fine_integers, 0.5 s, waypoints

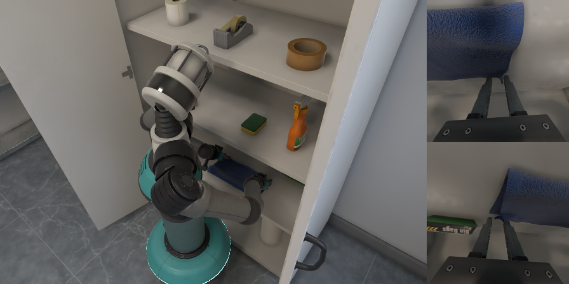R 389 220 31, 46 59 -67, -79 61 -1, 26. L 220 402 29, 47 49 -74, -74 68 -2, 26. Camera 94 -660 1170, 4 72 -70, 99 -10 -4
38916,21973,3053,-10419,21026,4588,2566,22005,40204,2862,-9841,22219,3618,2603

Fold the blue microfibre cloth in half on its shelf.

38327,21008,6303,-10369,20909,4636,2567,21378,39286,6104,-9794,22110,3664,2603
